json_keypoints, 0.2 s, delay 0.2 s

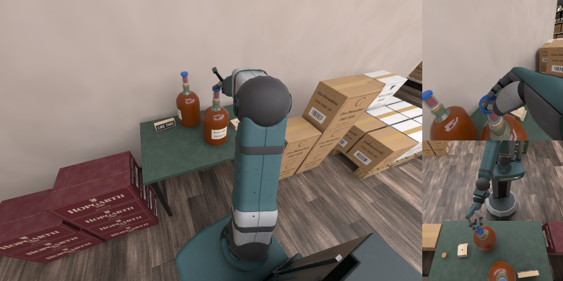R 688 -263 400, 79 23 -56, 29 -96 2, 2, tips 19 34 124, 17 59 125, 7 44 75. Camera 8 136 795, 62 -32 -72, -47 -88 0
{"arm": {"points": [592.8, -290.4, 467.2, 684.8, -251.9, 399.6, 691.3, -273.4, 400.0], "thumb": [18.6, 34.0, 124.0], "index": [17.0, 59.1, 124.8], "middle": [6.5, 43.6, 74.7]}}

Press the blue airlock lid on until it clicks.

{"arm": {"points": [594.7, -291.3, 463.6, 684.0, -248.5, 394.3, 692.7, -277.1, 394.3], "thumb": [11.7, 29.0, 125.0], "index": [14.1, 65.2, 125.8], "middle": [6.5, 43.6, 74.8]}}
